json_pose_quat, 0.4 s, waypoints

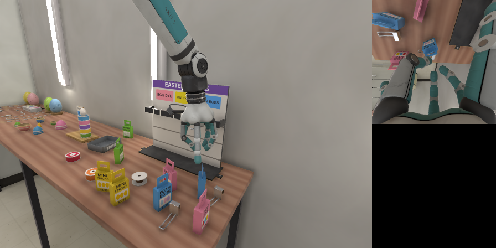R 631 -141 183, 12 -10 -99, 77 -62 16, 24, tips 0 -20 147, 113 -37 129, 12 16 147, -12 16 147, -113 -36 129. Base. Camera 176 -453 422, 73 61 -29, 65 -76 4
{"arm": {"position": [0.631, -0.141, 0.183], "rotation": [0.071, 0.900, 0.430, 0.035], "gripper": 0.024, "thumb": [0.000, -0.020, 0.147], "index": [0.113, -0.037, 0.129], "middle": [0.012, 0.016, 0.147], "ring": [-0.012, 0.016, 0.147], "little": [-0.113, -0.036, 0.129]}, "base": [0.000, 0.000, 0.000]}

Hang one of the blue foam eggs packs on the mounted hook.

{"arm": {"position": [0.630, -0.153, 0.139], "rotation": [0.083, 0.945, 0.314, 0.027], "index": [0.112, -0.037, 0.130], "little": [-0.112, -0.037, 0.129]}}
